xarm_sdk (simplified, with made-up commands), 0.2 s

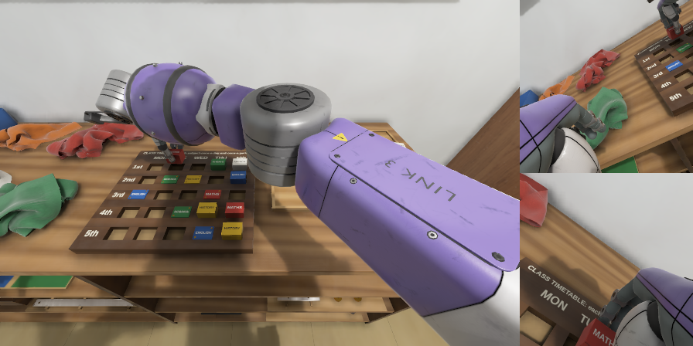R 652 150 878, -2 0 -100, 98 -19 -1, 25, tips 15 24 124, 23 65 126, 6 64 125, -10 44 55. L 300 474 993, 0 0 -100, -100 0 0, 96, tips 15 12 123, 21 -106 124, 4 -106 125, -13 -107 122. Base. Head -10 44. Camera 194 -14 1209, 70 -13 -70, -18 -98 0
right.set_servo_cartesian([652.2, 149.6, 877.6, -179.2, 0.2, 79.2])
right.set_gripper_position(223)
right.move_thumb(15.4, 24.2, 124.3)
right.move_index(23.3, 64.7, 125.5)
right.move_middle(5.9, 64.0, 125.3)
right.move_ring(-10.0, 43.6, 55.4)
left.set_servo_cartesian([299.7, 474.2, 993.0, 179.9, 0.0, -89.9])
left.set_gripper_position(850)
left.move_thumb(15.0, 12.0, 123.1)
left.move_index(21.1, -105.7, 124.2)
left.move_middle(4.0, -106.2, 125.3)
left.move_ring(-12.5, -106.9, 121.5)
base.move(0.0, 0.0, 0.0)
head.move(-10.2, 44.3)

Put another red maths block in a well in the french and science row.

right.set_servo_cartesian([653.9, 157.6, 862.6, -179.9, -0.4, 80.2])
right.set_gripper_position(94)
right.move_thumb(16.7, 39.1, 120.8)
right.move_index(22.4, 57.0, 123.5)
right.move_middle(5.6, 56.4, 122.3)
right.move_ring(-10.0, 43.7, 55.4)
left.set_servo_cartesian([299.7, 473.8, 992.9, 179.9, 0.0, -89.9])
base.move(-0.1, -0.1, 0.0)
